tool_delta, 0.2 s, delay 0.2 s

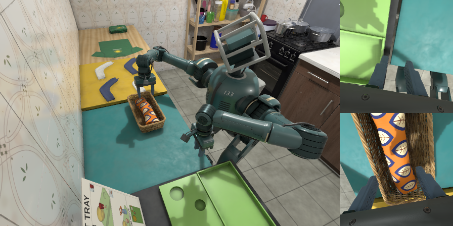R -125 646 871, 0 100 0, -92 0 -40, 68. L 137 646 478, 0 100 0, -31 0 95, 30. Base. Camera 810, 1 67 74, 100 -2 0

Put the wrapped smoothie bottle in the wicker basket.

done
